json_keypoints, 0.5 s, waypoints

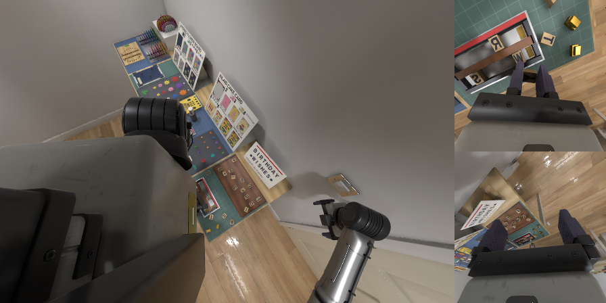R 517 8 1169, 0 0 -100, 0 -100 0, 94. L 12 82 894, 42 -6 -91, -14 -99 0, 25. Base. Head 85 68. Camera 165 57 1775, 3 37 -93, 100 -9 0
{"right": {"points": [517.2, 7.6, 1288.6, 517.2, 64.5, 1168.5, 517.2, -49.5, 1168.6]}, "left": {"points": [-37.9, 88.8, 1002.8, 8.8, 59.7, 893.8, 15.3, 104.1, 893.9]}, "base": [0.0, 0.0, 0.000], "head": [1.484, 1.186]}

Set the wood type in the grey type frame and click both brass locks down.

{"right": {"points": [517.6, 8.2, 1288.5, 517.6, 65.1, 1168.5, 517.6, -48.9, 1168.5]}, "left": {"points": [-6.2, 230.3, 1002.8, 8.8, 178.2, 894.0, 39.6, 202.0, 893.8]}, "base": [-0.2, 0.2, 0.000]}
